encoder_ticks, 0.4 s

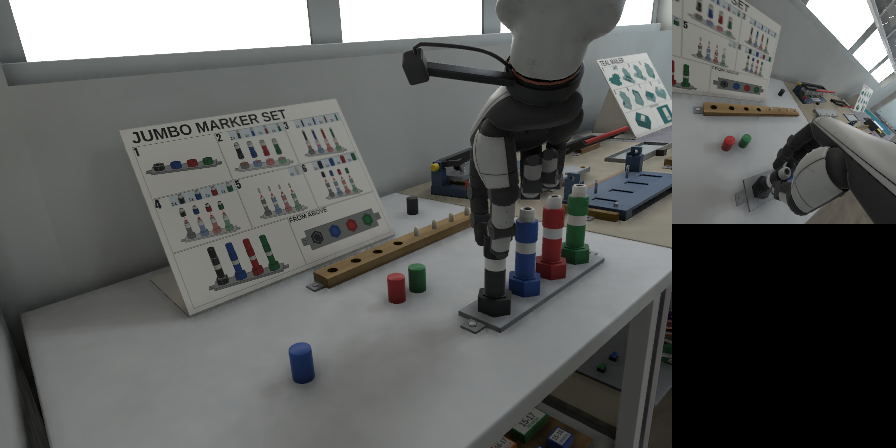R joints -40 -13 123 -61 77 69, 456 176 959, 1 1 -100, 82 -57 0, 16, tips 20 49 176, 34 85 178, 9 86 177, -14 60 80, -31 59 73. Torso joints 376. Base. Camera 60 553 1167, 87 -37 -32, -42 -90 -10
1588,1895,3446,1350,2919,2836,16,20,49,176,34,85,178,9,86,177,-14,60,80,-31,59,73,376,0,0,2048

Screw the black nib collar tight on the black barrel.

1589,2107,3227,1279,3341,3068,1,25,83,162,31,68,172,8,70,170,-14,60,80,-30,59,73,376,0,0,2048
